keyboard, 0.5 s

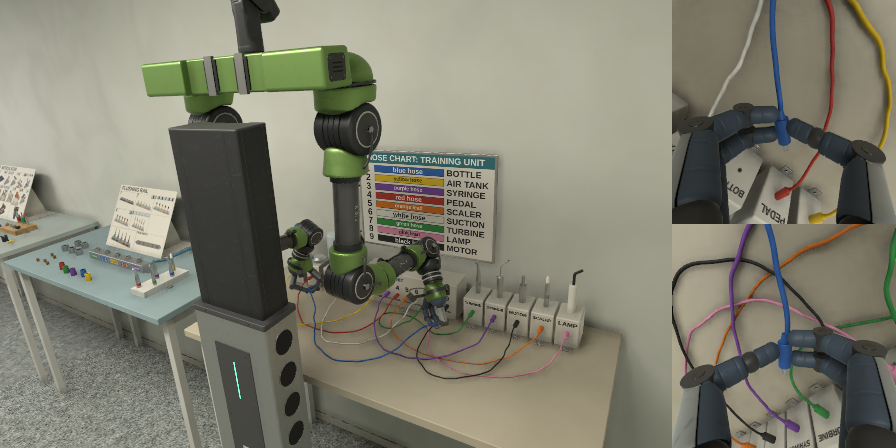R 242 798 1251, 1 100 -1, -27 1 96, 7, tips 0 -12 129, 12 12 130, -12 13 130. L -159 799 1537, 22 98 1, -98 22 1, 6, tips 0 11 128, 12 -13 130, -12 -12 131. Base. Camera 866, -3 33 94, 100 8 0

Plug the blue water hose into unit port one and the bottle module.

R> a63 w79 i1 q14 j1 x7 L> d5 w26 e12 l3 x6
